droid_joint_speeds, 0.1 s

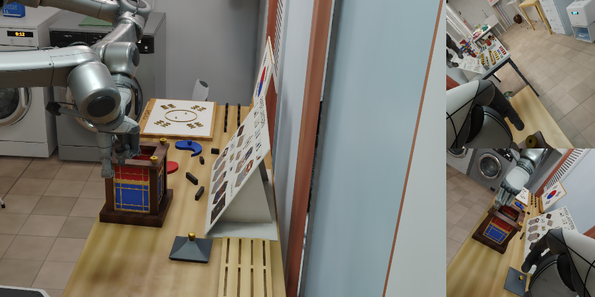R joints 49 81 -50 108 116 -60 -51, 562 -351 302, 0 0 -100, 17 98 0, 26, tips 15 21 122, 17 80 123, 7 47 80, -11 43 71. L joints 65 40 -81 123 62 -48 10, 464 -55 220, 0 -1 -100, -1 100 -1, 16, tips 15 -29 134, 16 -74 135, 7 -47 78, -11 -45 69. Torso joints 850. Base. Camera 848 -1397 842, -6 91 -41, 100 9 4

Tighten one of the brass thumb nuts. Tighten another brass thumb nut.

[0.00, 0.00, 0.00, 0.00, 0.00, 0.00, 0.00, 0.75, 0.000, 0.000, 0.000, 0.000, 0.000, 0.000, 0.000, 0.000, 0.000, 0.000, 0.000, 0.000, 0.00, 0.01, 0.01, 0.02, 0.00, -0.01, 0.01, 0.85, 0.000, 0.000, 0.000, 0.000, 0.000, 0.000, -0.009, 0.002, 0.012, 0.003, 0.003, 0.012, 0.001, 0.000, 0.000, 0.00]
